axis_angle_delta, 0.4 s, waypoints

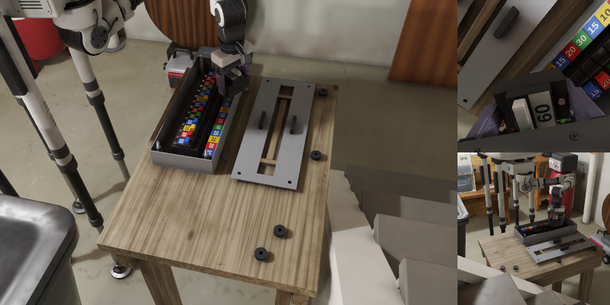R 637 -12 122, 1 0 -100, -73 -69 0, 76. Base. Camera 711 -937 856, -7 67 -74, 100 7 -4

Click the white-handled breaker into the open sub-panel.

position: -4.3 10.8 -0.1; rotation: 0.01 0.00 -1.00 37.6; gripper: 6.5
base: 0.0 0.0 0.0
